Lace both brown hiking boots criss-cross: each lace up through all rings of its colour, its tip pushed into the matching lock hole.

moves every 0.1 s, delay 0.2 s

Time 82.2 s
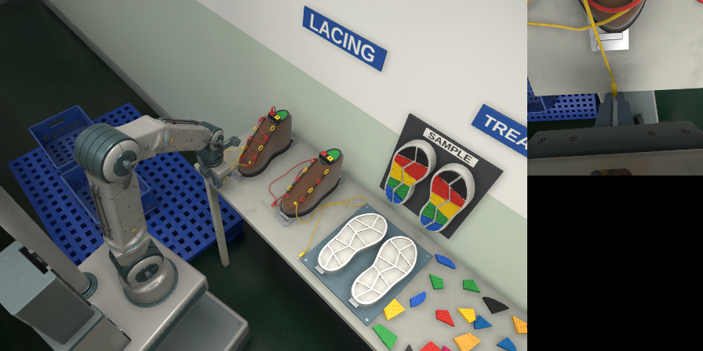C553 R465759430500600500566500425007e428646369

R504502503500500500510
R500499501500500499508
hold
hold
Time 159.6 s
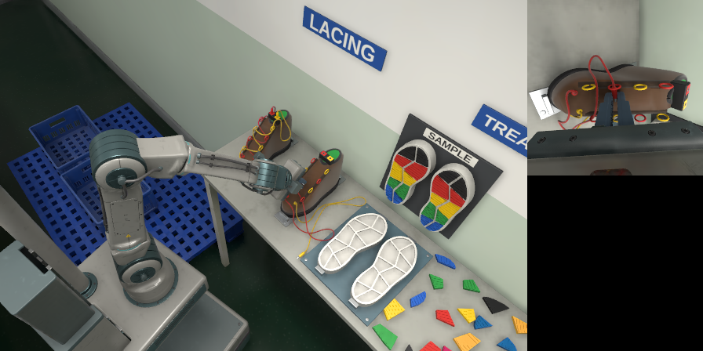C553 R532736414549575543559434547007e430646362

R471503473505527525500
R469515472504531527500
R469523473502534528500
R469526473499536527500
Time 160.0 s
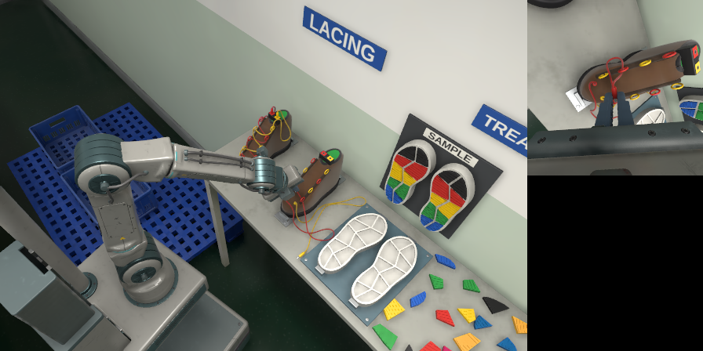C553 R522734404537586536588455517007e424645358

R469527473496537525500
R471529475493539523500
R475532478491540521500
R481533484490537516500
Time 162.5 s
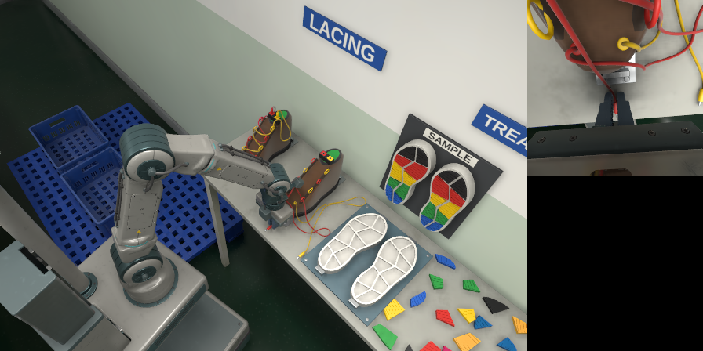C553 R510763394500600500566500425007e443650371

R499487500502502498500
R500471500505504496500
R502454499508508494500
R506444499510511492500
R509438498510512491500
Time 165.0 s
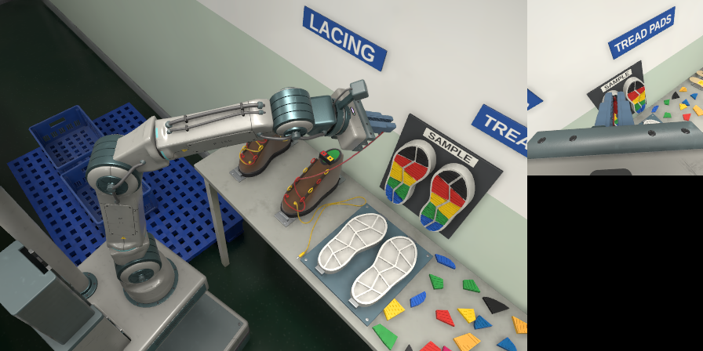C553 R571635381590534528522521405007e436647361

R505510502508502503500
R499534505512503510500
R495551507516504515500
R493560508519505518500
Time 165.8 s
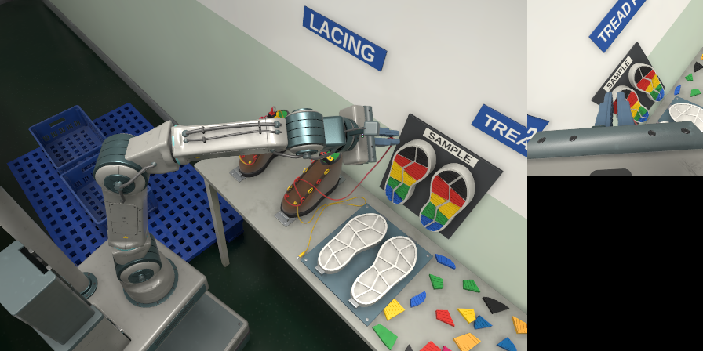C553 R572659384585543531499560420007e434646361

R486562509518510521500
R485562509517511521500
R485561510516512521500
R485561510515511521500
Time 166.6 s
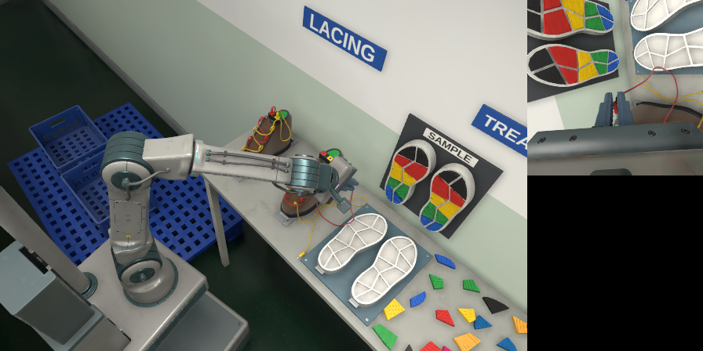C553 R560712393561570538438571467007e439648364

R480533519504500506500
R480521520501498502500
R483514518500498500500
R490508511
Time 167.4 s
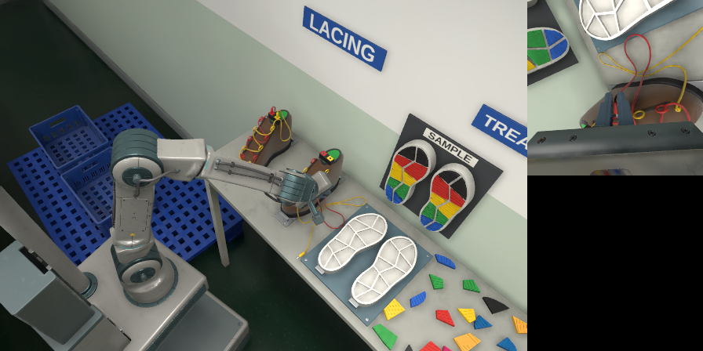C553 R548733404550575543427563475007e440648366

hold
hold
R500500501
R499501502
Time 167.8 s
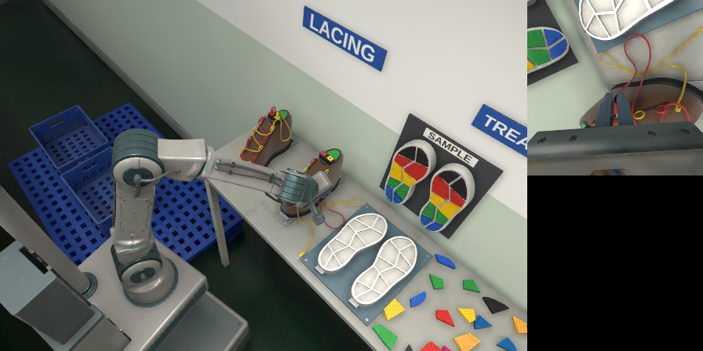C553 R548732404550575543427563475007e440648366

R498501504
R498499505
R497498505
R497499505
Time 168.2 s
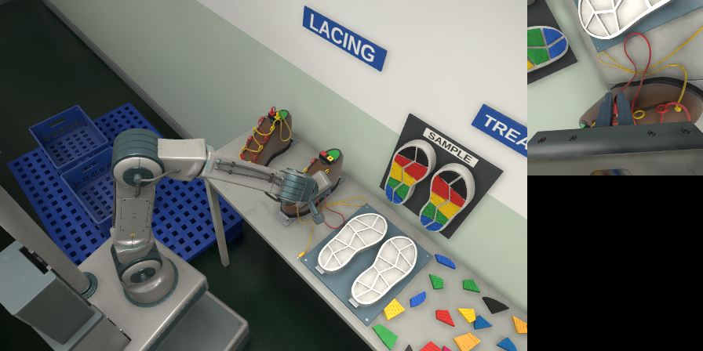C553 R548733405550575543427563476007e440648366

R497499505
R497499505
R497499505
R497499505
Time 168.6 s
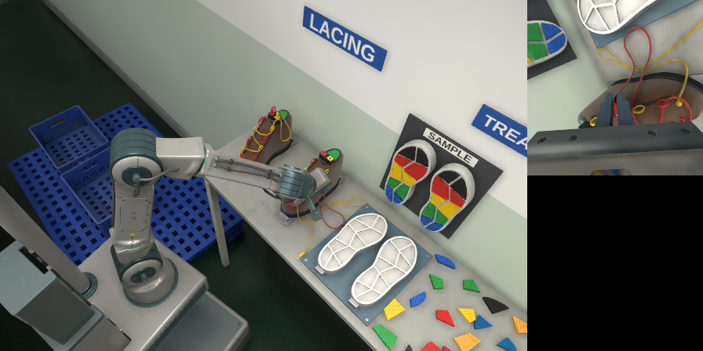C553 R547732407550575543427563475007e439648366

R497500505
R498500504
R499500502
hold
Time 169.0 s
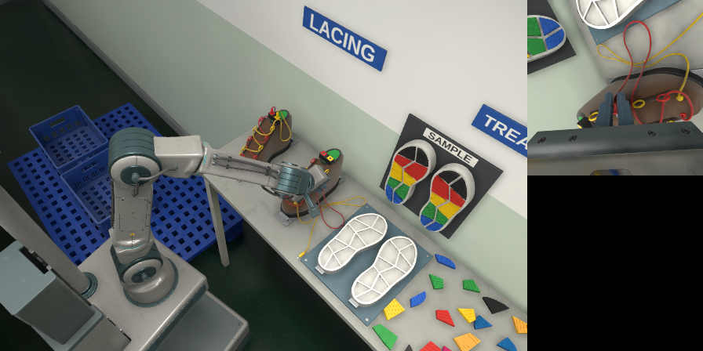C553 R546732409550575543427563476007e438648366

hold
R500500500500500500518
hold
hold
hold
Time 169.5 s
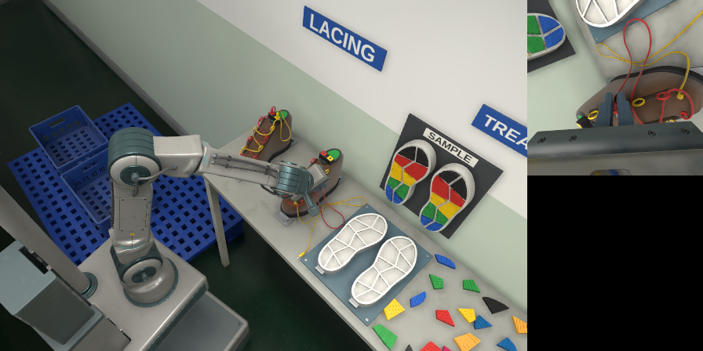C553 R545732410550575543427563476025e438648366

R498499502497495497500
R495496507489484490500
R492495510486479487500
R490499512491486492500
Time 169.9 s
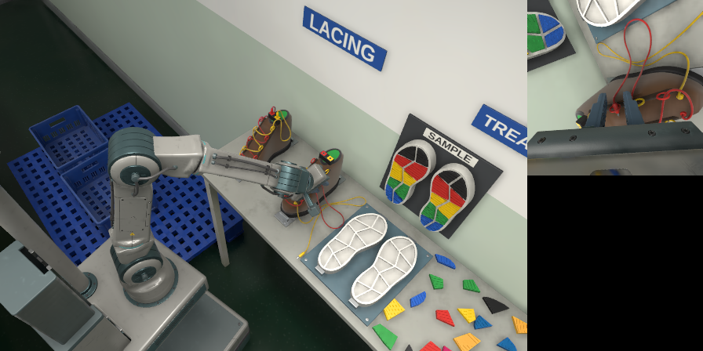C553 R545732410550575544430565469025e438648366

R492503510
R496503506
R498501503500500500475
hold
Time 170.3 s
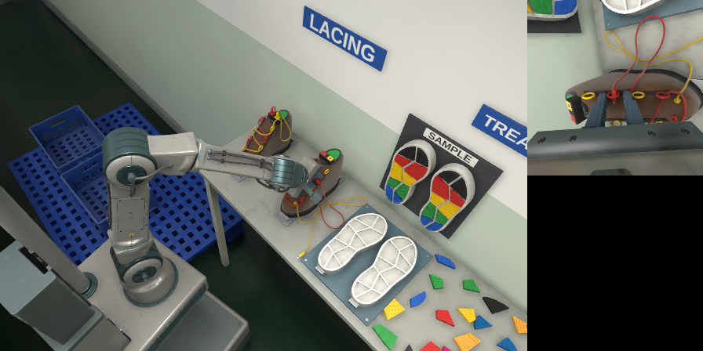C553 R542731415550575543444567451025e436647366

hold
hold
hold
hold
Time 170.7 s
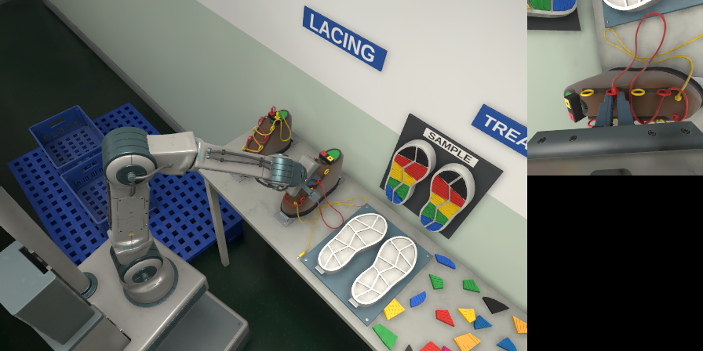C553 R541731415550575543444567451006e436647366

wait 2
R494499505
R487496509499499500500
R483490502493493500500
R483486490487486499500
R479491480482480498500
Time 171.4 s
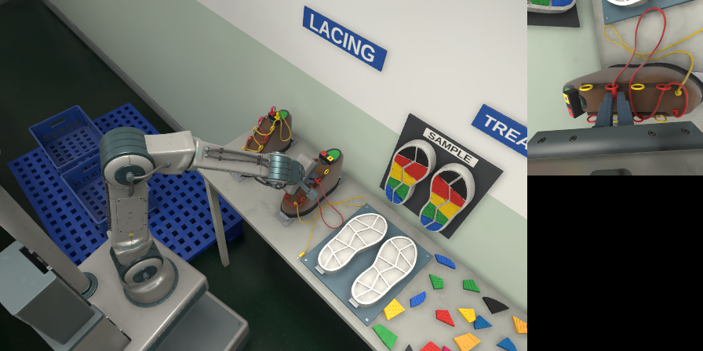C553 R538730417550575543445566449006e433646365

R473501476480476498500
R469514473478472499500
R469523472477469501500
R469528472477468502500
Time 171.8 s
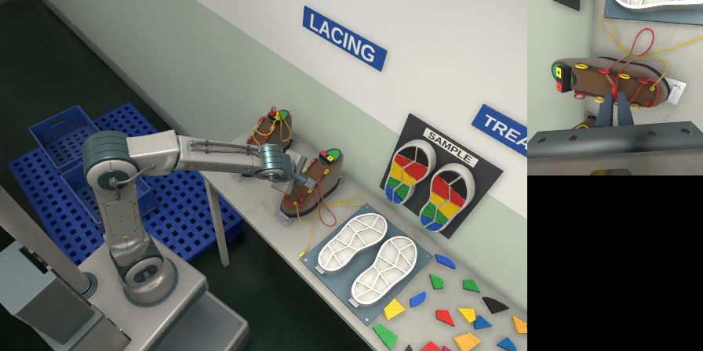C553 R528728409539585536467549419006e426645360

R469528472478467503500
R468528472480467505500
R469529473481466506500
R472533475483466507500
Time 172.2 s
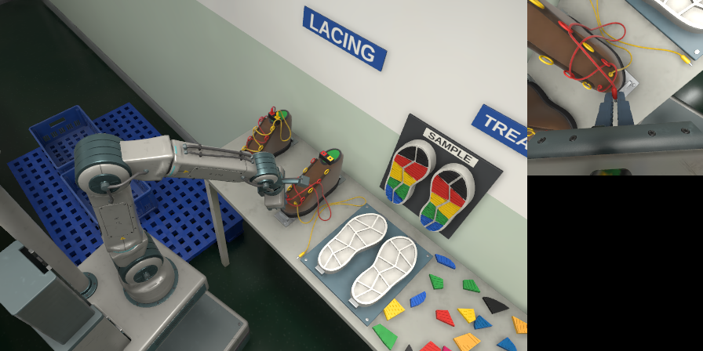C553 R514740397522595521511519402006e425645359

R476535479485467508500
R484532486489473508500
R493527494493481506500
R504520504496490503500
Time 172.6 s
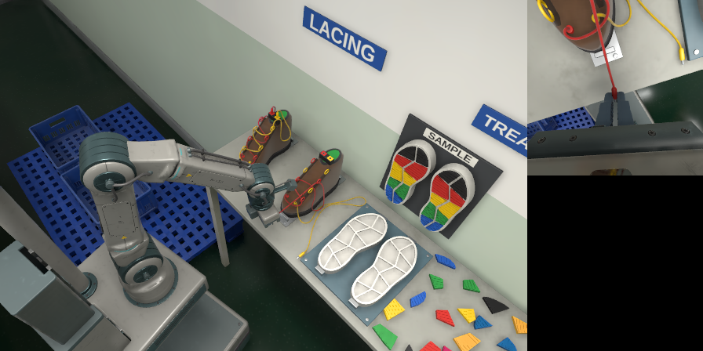C553 R502754388505600504555501417006e430646363

R511513510
R509507508
R503502503500500500510
R501499501501500500509
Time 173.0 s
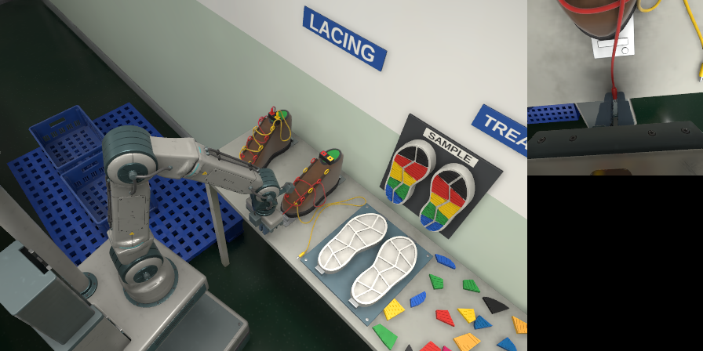C553 R504761389500600499566500425006e438648368

hold
R500500500
R501500501
R510499509
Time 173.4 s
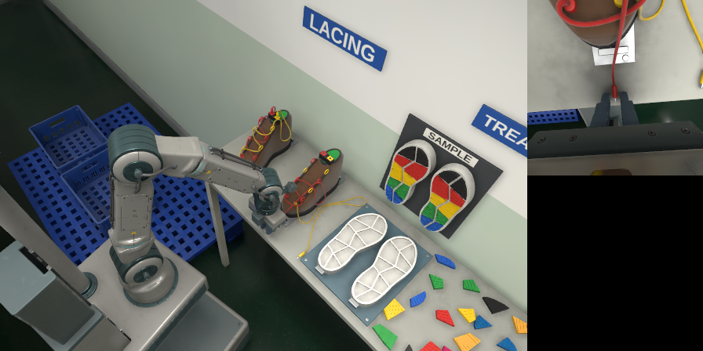C553 R505761390500600500566500425015e438648368

R518500516
R514503513
R505504505
R500502500500500499500
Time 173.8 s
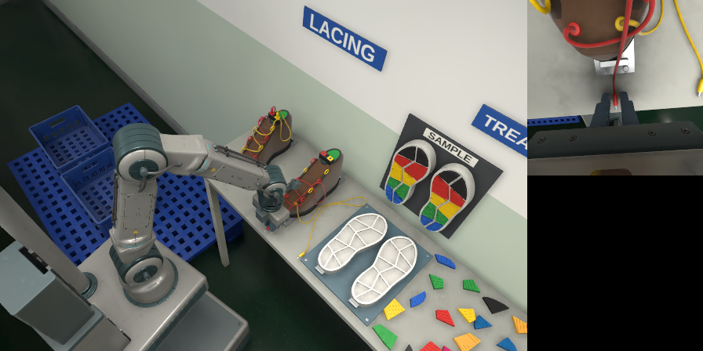C553 R510762394500600500566500425015e442650372

hold
hold
hold
hold
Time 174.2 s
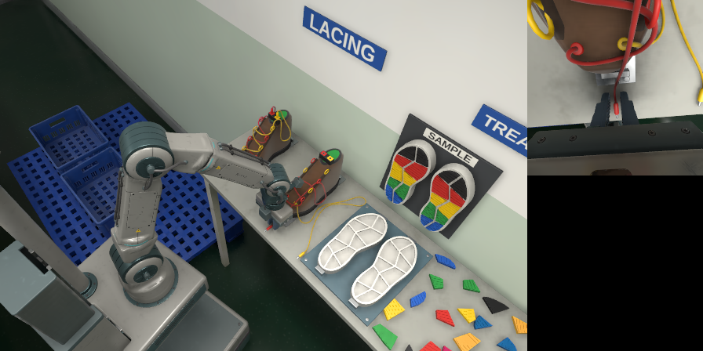C553 R510763394500600500566500425015e443650372

R499500499
R499500498
hold
hold
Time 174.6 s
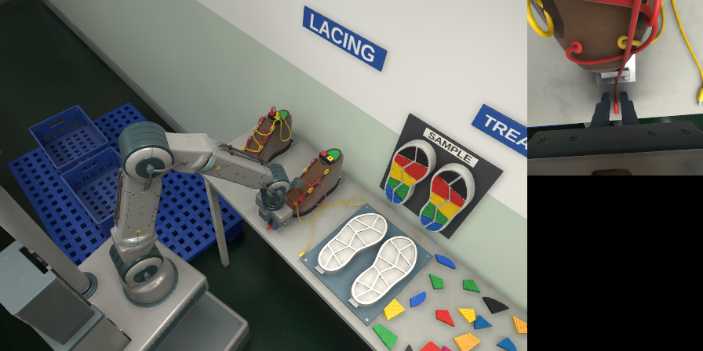C553 R510763394500600500566500425015e442650372

R500500500500500500485
hold
hold
hold
hold
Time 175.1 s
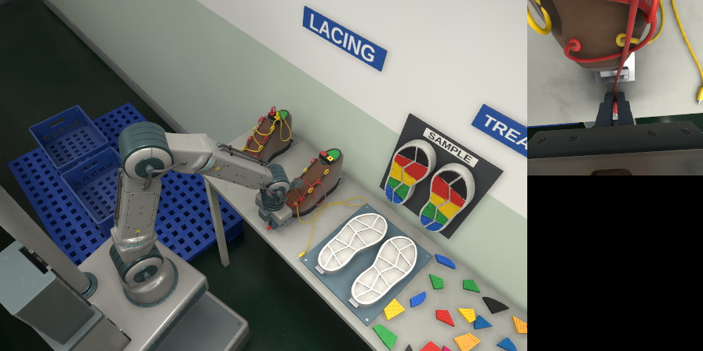C553 R510763394500600500566500425006e442650372

hold
R496490507502497498500
R493478516504494496500
R488464525506490493500
R486456532507487491500
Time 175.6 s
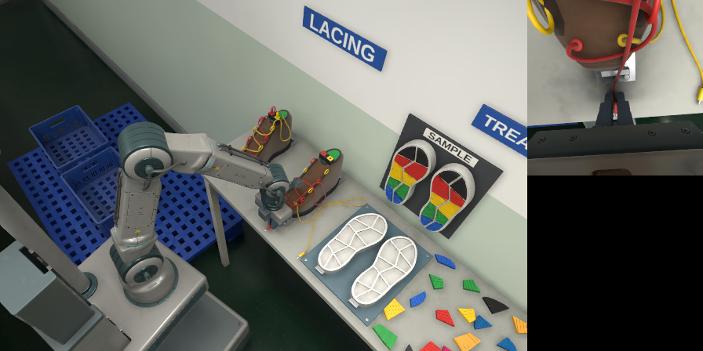C553 R509760396502600502568500427006e438648370

R483452535508486489500
R484451536508486489500
R486451537508487488500
R489452538507487487500
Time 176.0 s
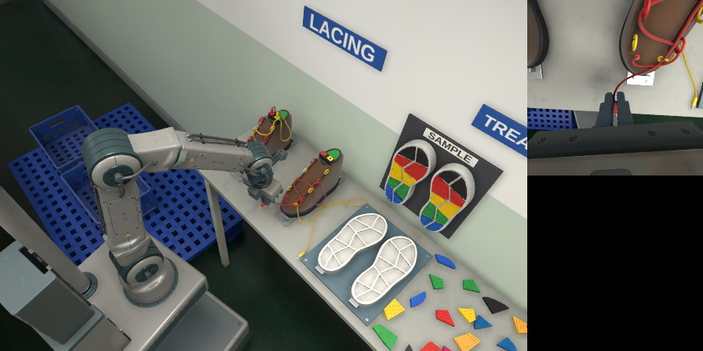C553 R503741410515598514580496440006e423645360

R497453539507487486500
R507454540507488486500
R519458541506488486500
R528462541505488485500
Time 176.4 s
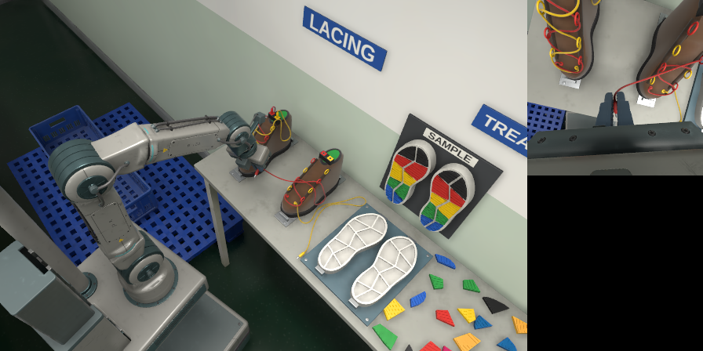C553 R500720426530591527588484456006e416645355

R535467539505489484500
R536472535505489485500
R531484526502488486500
R524497516497487487500
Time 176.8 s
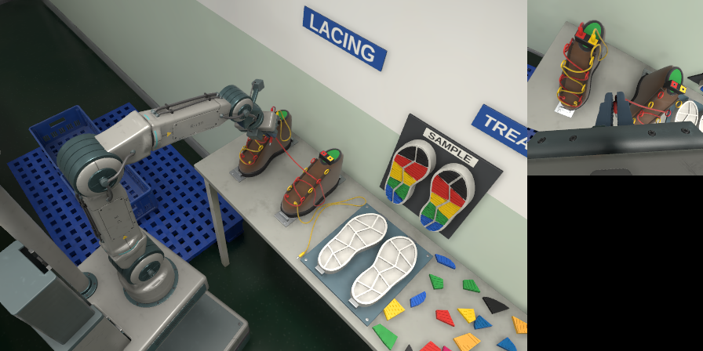C553 R513705443543581539589467469006e423645362

R514508505491482486500
R508516498486476485500
R504520494483473484500
R503521492483473483500
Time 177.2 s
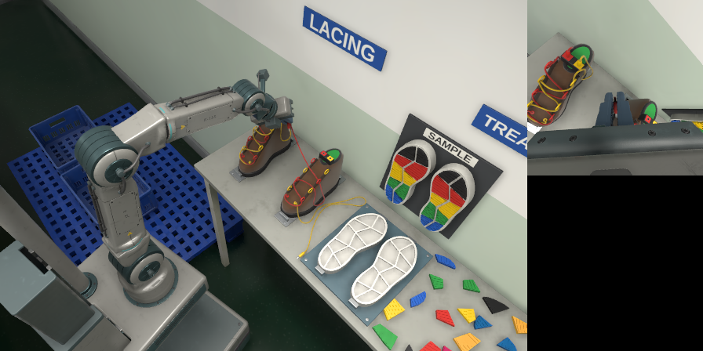C553 R522705449548575544585448495006e426646365

R503520492483473483500
R504519492482473483500
R505519491482473483500
R507519490483475484500
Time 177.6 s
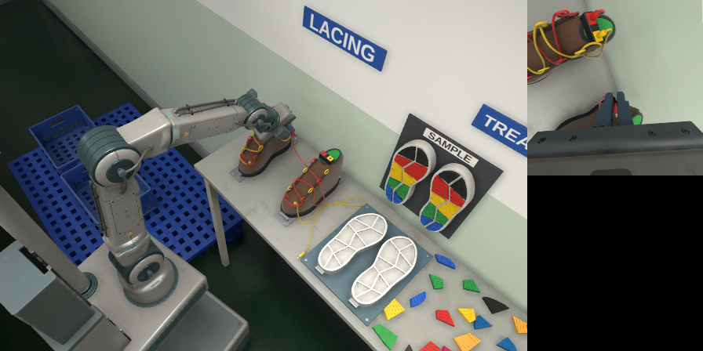C553 R523713445549575545564435541006e427646366

R511519486489484489500
R514520482495493495500
R516518480
R516514482
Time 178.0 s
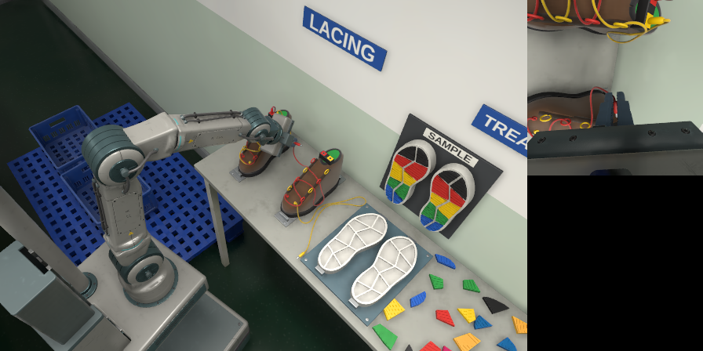C553 R527722440550575544535437569006e430646366

R510508489
hold
hold
hold
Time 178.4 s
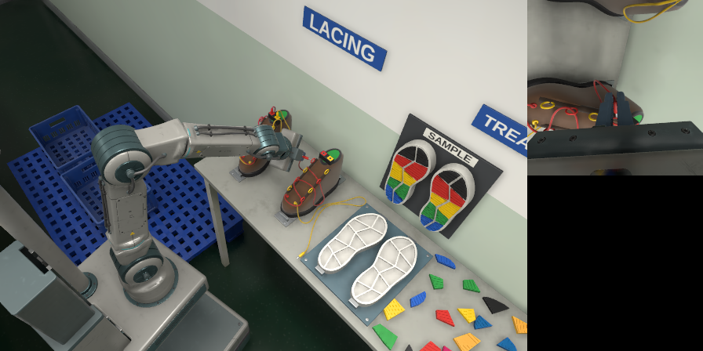C553 R532726434550575544535437569006e432647367

R500500500
hold
hold
R501500500
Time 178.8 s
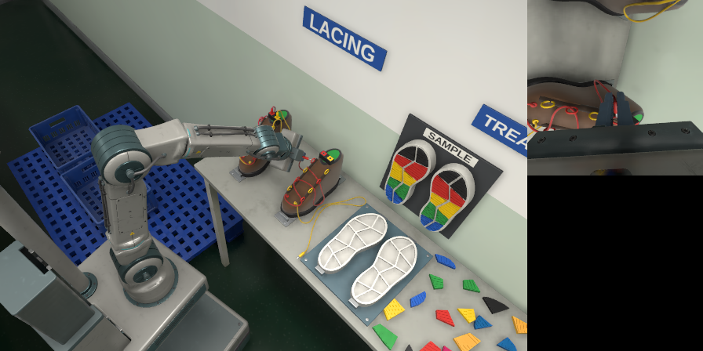C553 R532726434550575543535437569006e432647367

R502500499
R503499498
R504499497
R504499497
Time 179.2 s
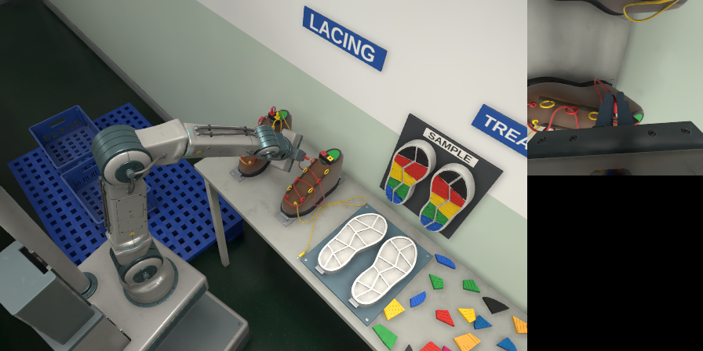C553 R532726434550575543535437569006e432647367

R505499497
R505499497
R505499496
R505499497
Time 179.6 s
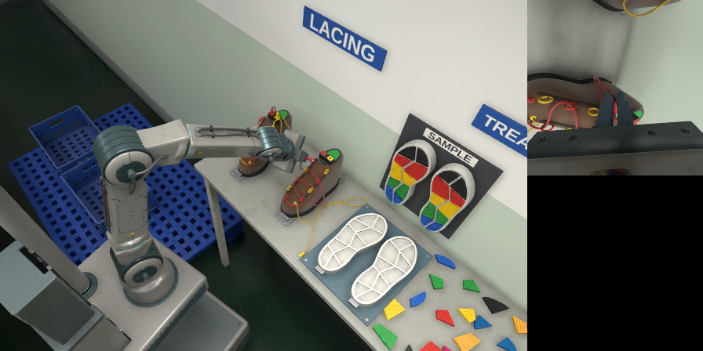C553 R534726432550575544535437569006e433647367

R505499497
R505500497
R504500497
hold
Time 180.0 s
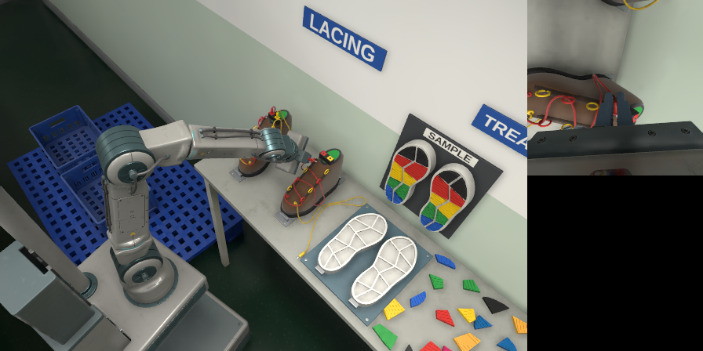C553 R536726431550575544535437569006e434647367

hold
hold
R500500500500500500519
hold
hold
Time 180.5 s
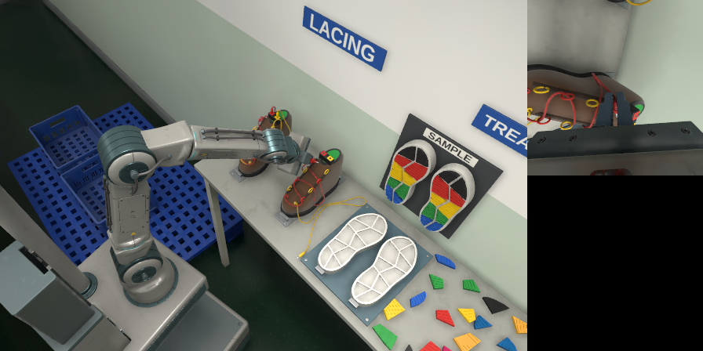C553 R537726430550575543535437569006e435647367

hold
R501499498503505503500
R506496495510516509500
R510495492514521512500
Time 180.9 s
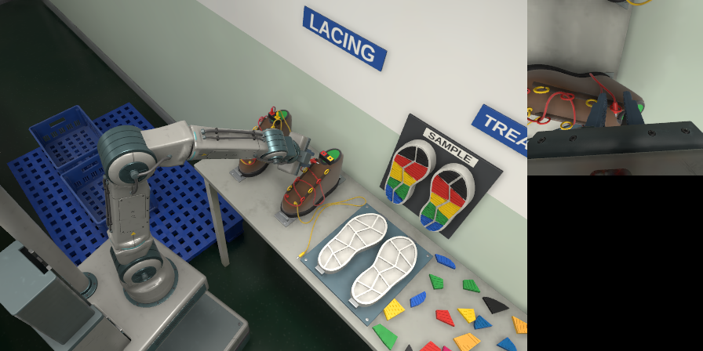C553 R537726430550575543535437569025e435647367

R511499490509514508500
R509502490
R505502494
R502501499500500500475
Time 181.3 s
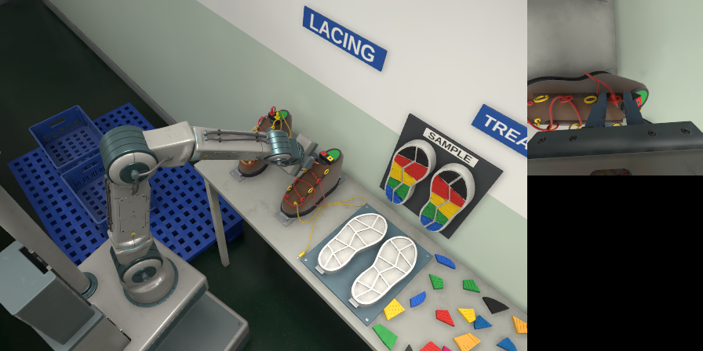C553 R541725427550575543556434549025e436647367

hold
hold
hold
hold
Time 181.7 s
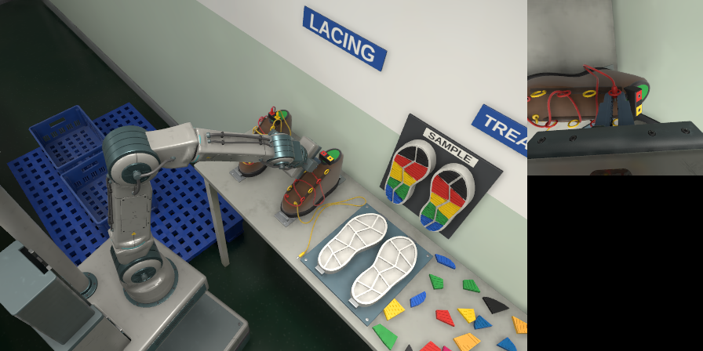C553 R542725426550575543557434549006e437647367

hold
hold
hold
R505499493
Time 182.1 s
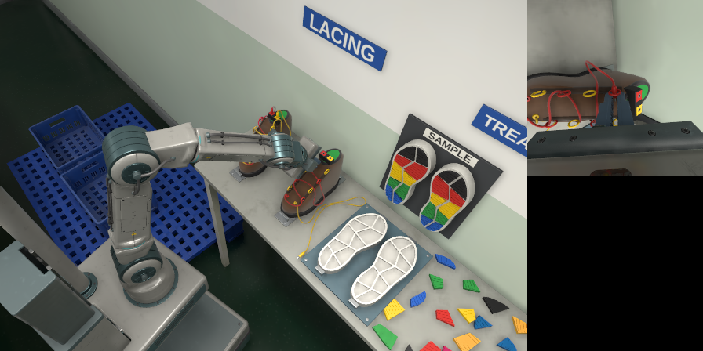C553 R542725426551575543556434549006e437647367

R508496486500500501500
R501490482502506506500
R488485483503512512500
R477491480503517516500
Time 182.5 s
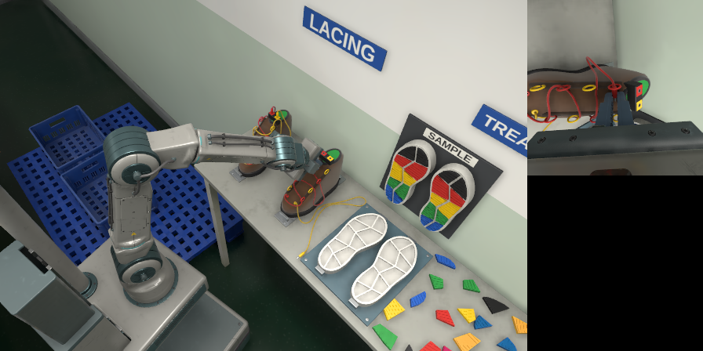C553 R544724422549576543558435549006e436647366

R471503475503522519500
R467519471503527522500
R463529469503531524500
R463534468502534524500
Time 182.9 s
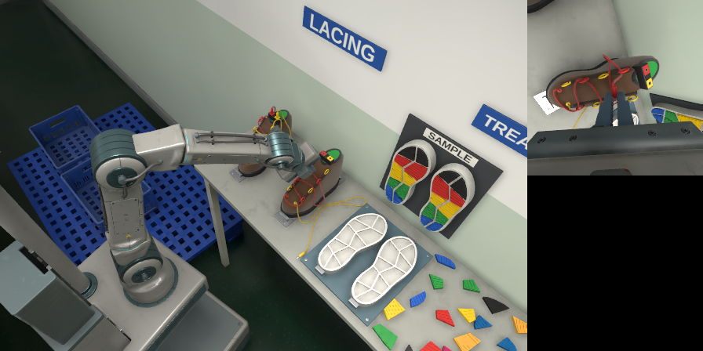C553 R533722413541584535583450525006e429646362

R462535468500535523500
R462535469498535522500
R463535469496536520500
R466538471493536518500
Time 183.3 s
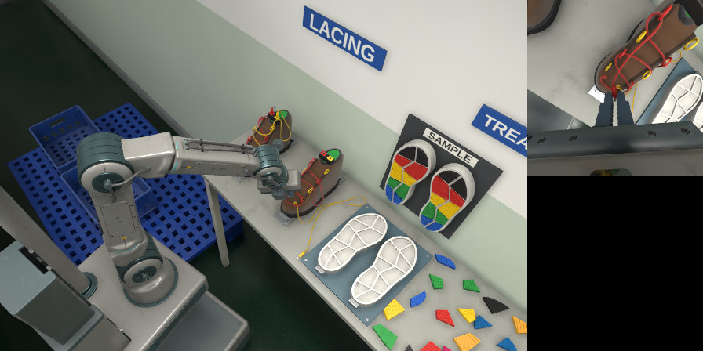C553 R517737400524595521596481478006e426645360

R470540475492535516500
R480536483493528513500
R491529491494519508500
R503521503496510504500
